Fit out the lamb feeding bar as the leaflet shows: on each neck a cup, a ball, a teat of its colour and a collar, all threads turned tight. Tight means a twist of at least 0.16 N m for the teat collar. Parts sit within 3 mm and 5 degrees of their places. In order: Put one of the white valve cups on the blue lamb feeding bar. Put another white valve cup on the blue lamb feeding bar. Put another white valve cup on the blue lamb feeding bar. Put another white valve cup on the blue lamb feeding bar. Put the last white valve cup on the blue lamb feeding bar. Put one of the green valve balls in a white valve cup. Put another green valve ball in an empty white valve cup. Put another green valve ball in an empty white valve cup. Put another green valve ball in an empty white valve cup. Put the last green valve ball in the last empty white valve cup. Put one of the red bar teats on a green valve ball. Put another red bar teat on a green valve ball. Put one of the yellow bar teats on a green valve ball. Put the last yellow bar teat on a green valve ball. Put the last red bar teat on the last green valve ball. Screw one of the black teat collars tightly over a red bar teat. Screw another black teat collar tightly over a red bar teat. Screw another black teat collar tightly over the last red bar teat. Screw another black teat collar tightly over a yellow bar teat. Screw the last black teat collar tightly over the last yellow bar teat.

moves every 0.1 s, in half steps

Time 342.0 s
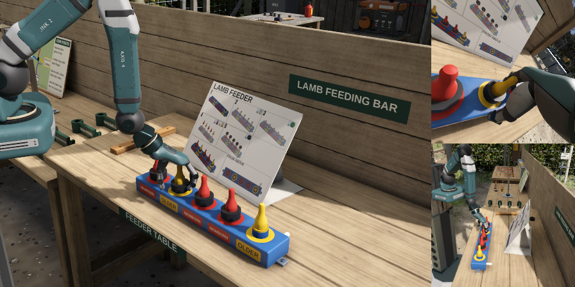C524 R473651520500600500600500506064t515508625i524590625m506584625e435510514

R503500477i500494501m500501501
R535500494i500493501m500502501
R555500507500498500500
R554500515500496500500i500500499
R521500526500494500500
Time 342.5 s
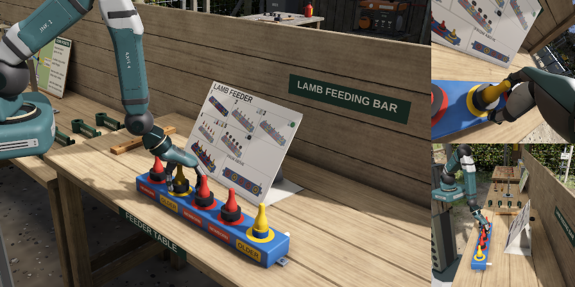C524 R480651518500600500600500504061t515508625i524583626m506585626e436512513

R490500531500492500500i500502500
R483500540500490500500
R489500542500490500500t507502500
R486500518t507504500
R481500492500502500500t506506500
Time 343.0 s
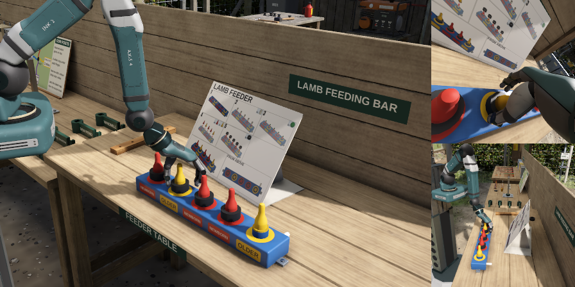C524 R478651527500600499599500513065t515506624i524585626m506585626e435511518

R484500486t504505500
Rt499501501
hold
Rt497499500
Rt499503500i500496500m500495500
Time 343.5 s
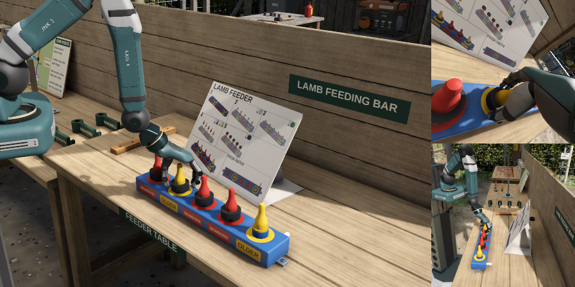C524 R476651525500600500599500511061t516509625i524585626m506585626e435511517

hold
Rt500504500i500496500m500495500
Rt500503500i500495500m500495500
Rt500504500i500495500m500495500
Ri500495500m501495500
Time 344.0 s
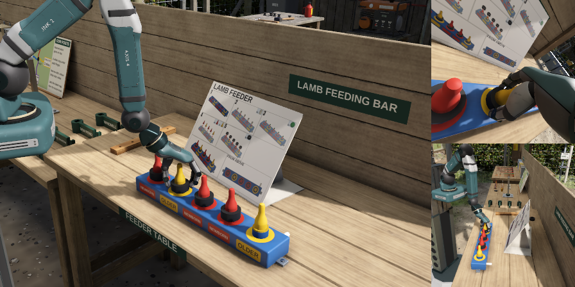C524 R476651525500600500599500511050t516513625i524578626m506578626e435511517

Rt499499500i500500499m501500500
Rt500504499i500497499m500497499
Rt500510498i500495499m500495498
Rt501514498i499493499m500493498
hold
R500498500i499492499m500492498
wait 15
Rt500507499i500497499m500497499
Rt500496500i501504500m499504500
Rt499495500i502504500m500505500
Rt496496500i505502500m503504500
